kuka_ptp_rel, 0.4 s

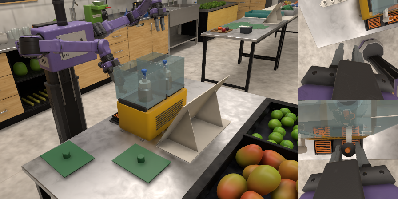R joints 105 24 76 106 -85 -83 102, 531 -6 226, 49 8 -87, 16 -99 0, 37. L joints 132 79 79 96 -31 -128 42, 475 428 427, 27 -12 -96, -40 -92 0, 26. Torso joints 736. Base. Camera 1455 -805 718, -60 67 -45, 76 65 -4

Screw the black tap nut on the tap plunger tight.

R: PTP_REL {A1 4.69, A2 -10.29, A3 -4.74, A4 -8.45, A5 12.14, A6 -9.40, A7 25.98}
R: GRIP(27.0)
L: PTP_REL {A1 0.08, A2 -0.08, A3 0.02, A4 -0.10, A5 0.14, A6 -0.16, A7 0.10}
SET_torso({t1 -0.8})
